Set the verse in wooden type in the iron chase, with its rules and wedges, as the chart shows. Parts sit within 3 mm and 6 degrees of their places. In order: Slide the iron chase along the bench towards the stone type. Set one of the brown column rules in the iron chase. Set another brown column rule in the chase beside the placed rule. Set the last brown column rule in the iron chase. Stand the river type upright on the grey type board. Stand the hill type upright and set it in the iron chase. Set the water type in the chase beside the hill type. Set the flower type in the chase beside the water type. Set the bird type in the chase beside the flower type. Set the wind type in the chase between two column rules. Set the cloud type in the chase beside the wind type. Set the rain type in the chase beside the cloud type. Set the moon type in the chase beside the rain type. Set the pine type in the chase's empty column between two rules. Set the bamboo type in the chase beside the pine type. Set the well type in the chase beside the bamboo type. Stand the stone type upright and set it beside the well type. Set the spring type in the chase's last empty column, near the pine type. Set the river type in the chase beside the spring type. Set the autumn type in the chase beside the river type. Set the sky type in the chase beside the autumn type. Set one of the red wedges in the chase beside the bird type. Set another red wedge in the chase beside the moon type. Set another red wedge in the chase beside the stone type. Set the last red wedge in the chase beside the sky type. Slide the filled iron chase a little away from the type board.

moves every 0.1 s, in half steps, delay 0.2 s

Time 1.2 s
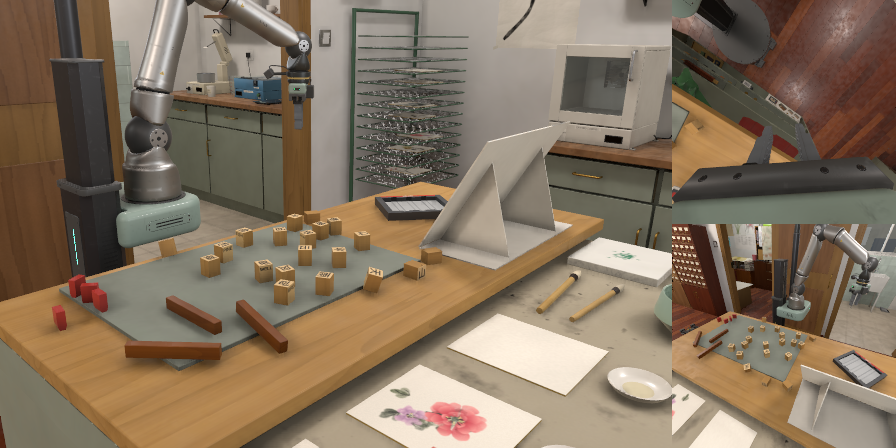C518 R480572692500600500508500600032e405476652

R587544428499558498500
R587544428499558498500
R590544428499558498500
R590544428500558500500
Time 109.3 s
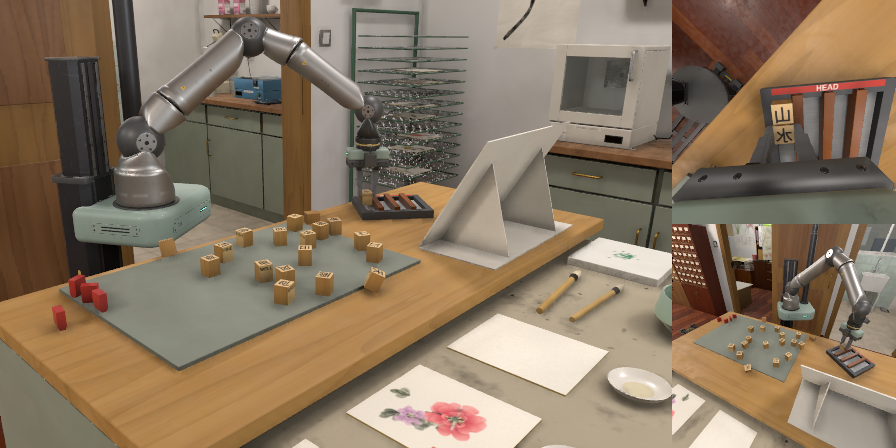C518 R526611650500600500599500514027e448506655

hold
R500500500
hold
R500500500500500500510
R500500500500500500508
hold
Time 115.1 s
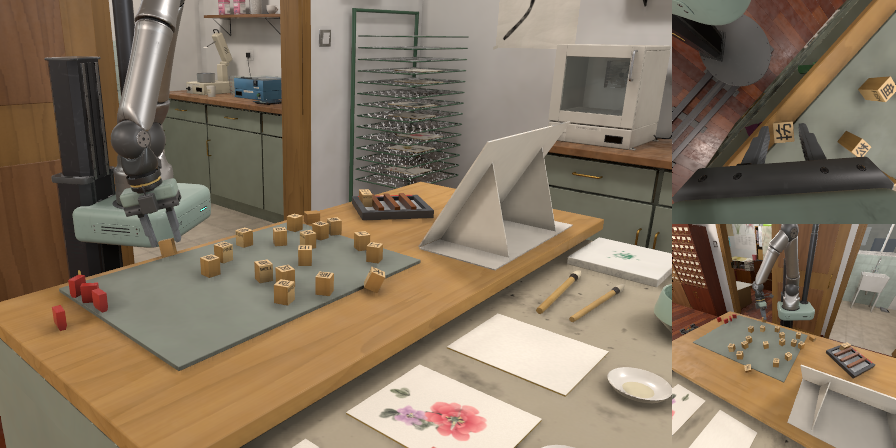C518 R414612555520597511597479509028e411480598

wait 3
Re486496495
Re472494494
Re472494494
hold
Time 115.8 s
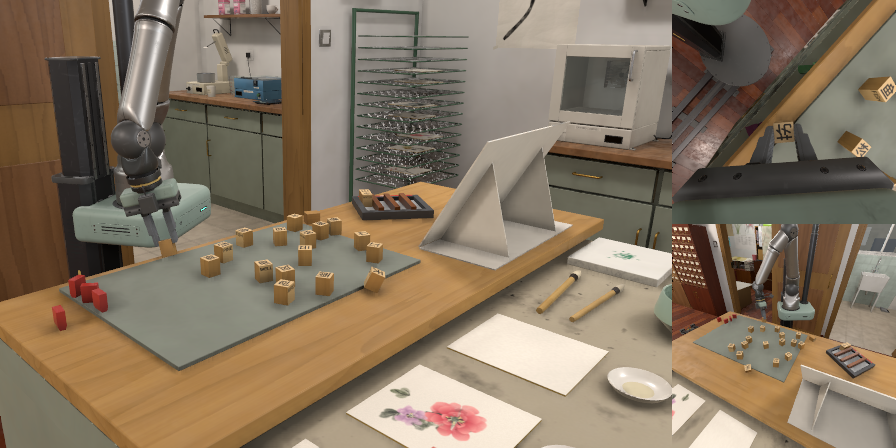C518 R414612555520597511597479509027e410479597

hold
hold
R500482500
R500460500
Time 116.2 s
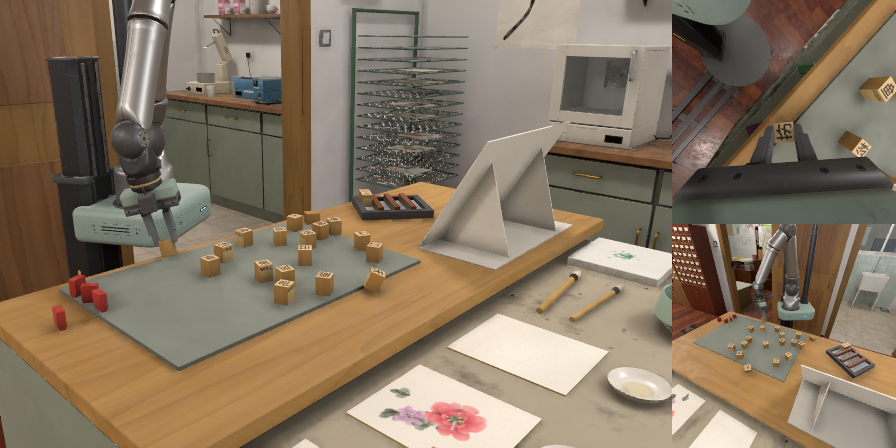C518 R413612555520597511597479509027e407478596

R500438500
R502426502500498500500
R511438511502488502500
R528460523502476502500
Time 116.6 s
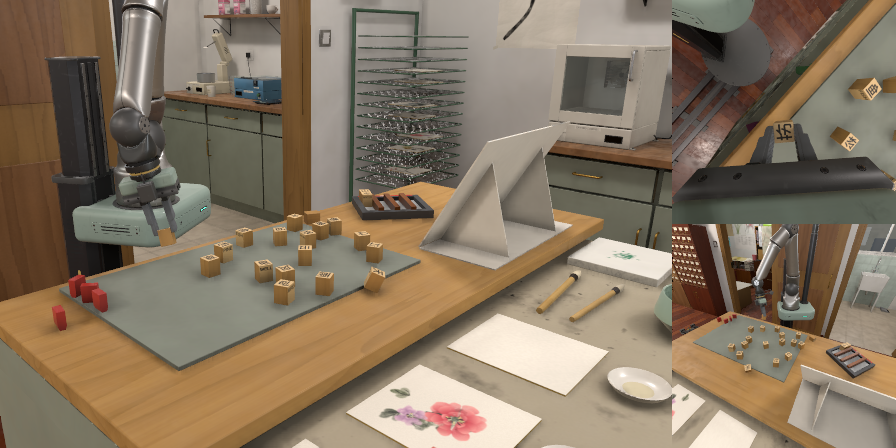C518 R414604555520597510597479509027e399475604

R551482539504460504500
R568496554504446504500
R579502563501436506500
R583500567501430506500
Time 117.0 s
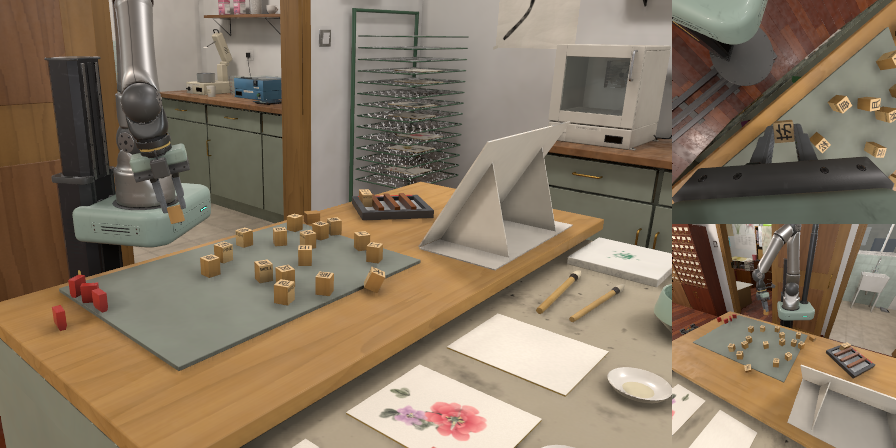C518 R420594560516598515594480527027e389473611

R583500567501430506500
R585500566501430506500
R583500567501432506500
R581500567499432506500
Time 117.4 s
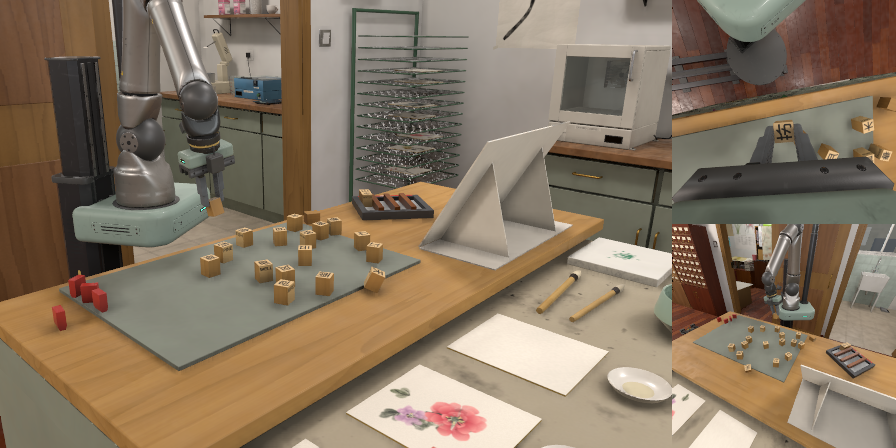C518 R438595574501598521569484571027e397474612

R581500565497430506500
R583500563498430504500
R583500563498432504500
R583500565496432504500
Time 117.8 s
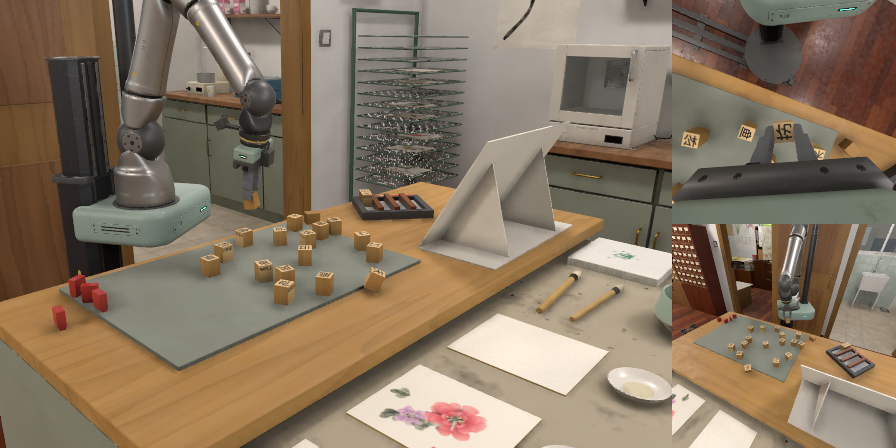C518 R457594589485598516523488596027e410476615

R583500565494430503500
R583500563494430503500
R583500563494432501500
R585502566494432499500
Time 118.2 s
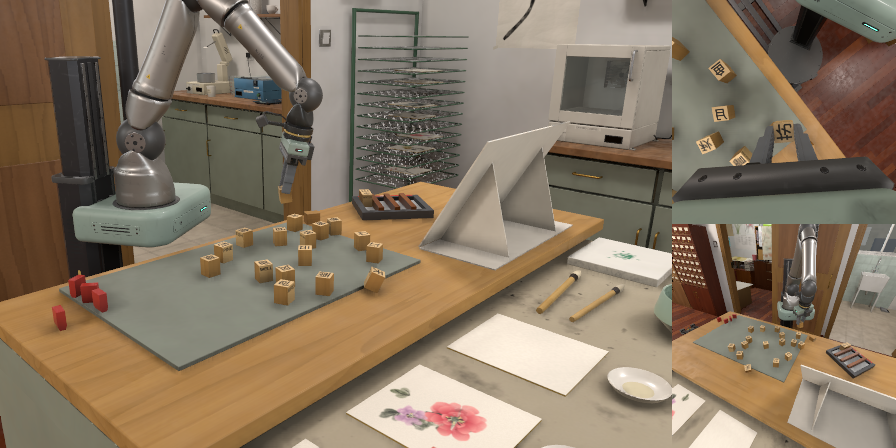C518 R476594603476597502470491595027e422480621

R585500566494430499500
R587500568494430499500
R587500568494430497500
R587500568494430497500
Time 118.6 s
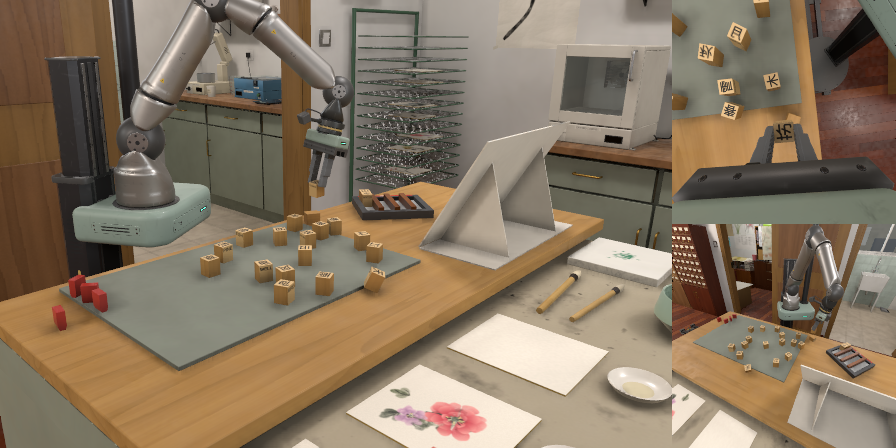C518 R495595617478596485425494566027e433486628

R584500570494432495500
R583500567495436494500
R569502556497446494500
R551510542498460496500
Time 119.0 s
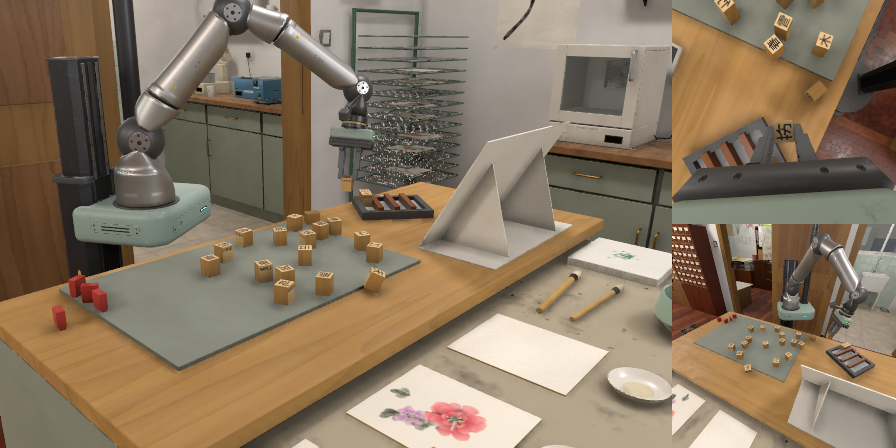C518 R515595632492596472402497518027e442494635

R528526524498476498500
R511542509
R504540500500498498500
R500530500
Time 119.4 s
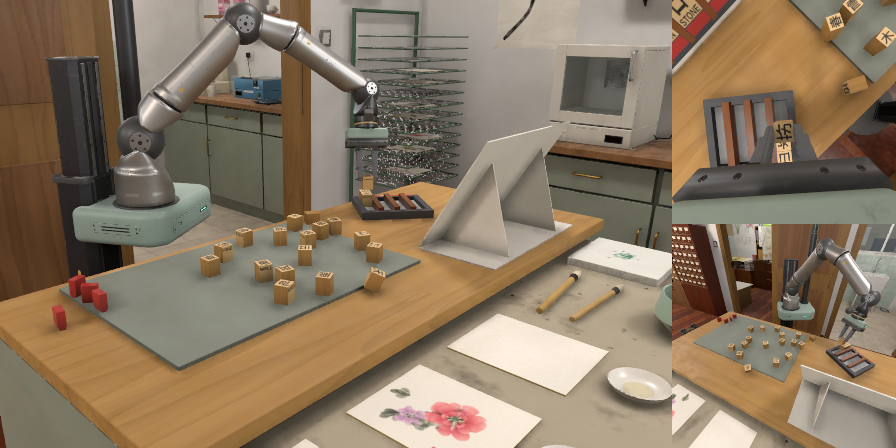C518 R526597642504595469401499487027e447499639

R500516500500500500500
R500508500
hold
hold
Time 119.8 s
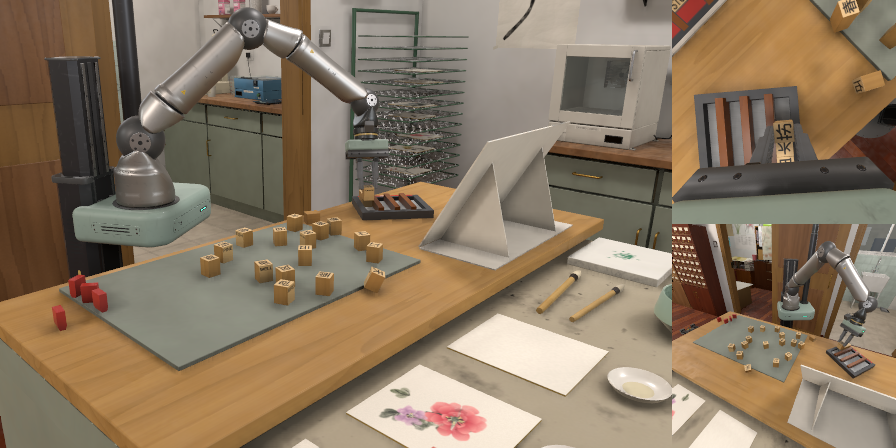C518 R527604642505595469401500485027e450501640

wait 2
R500500498
R500502496498500500500
R500506498
R500508502
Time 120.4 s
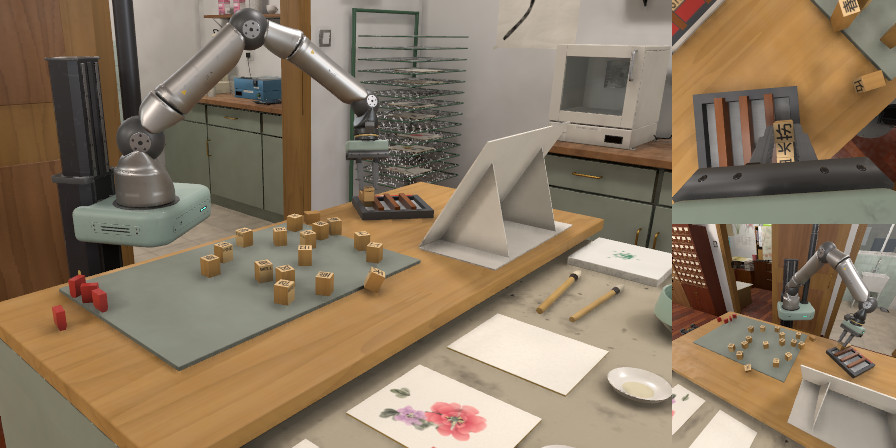C518 R527605642504595469401500486027e450502640

R502508502
R504508502
R502510504
R500510504
